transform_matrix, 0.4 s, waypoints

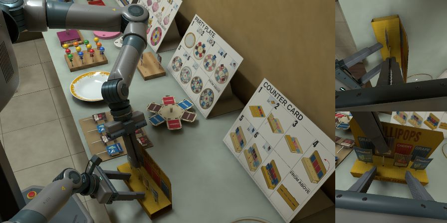R 559 -98 50, 60 54 -59, 67 -74 0, 86. L 565 -50 113, 30 -34 -89, 75 66 0, 5. Base. Camera 814 -899 1091, -13 75 -65, 99 16 -1
right matrix: 0.442 0.668 0.599 0.559 0.397 -0.744 0.537 -0.098 0.805 0.001 -0.594 0.050; gripper: 0.086
left matrix: -0.591 0.748 0.302 0.565 0.667 0.664 -0.339 -0.050 -0.453 0.001 -0.891 0.113; gripper: 0.005
base: 0.000 0.000 0.000

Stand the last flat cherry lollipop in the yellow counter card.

right matrix: 0.449 0.667 0.594 0.558 0.404 -0.745 0.530 -0.098 0.797 0.002 -0.604 0.045
left matrix: -0.591 0.748 0.302 0.566 0.667 0.664 -0.339 -0.051 -0.453 0.001 -0.891 0.102; gripper: 0.000
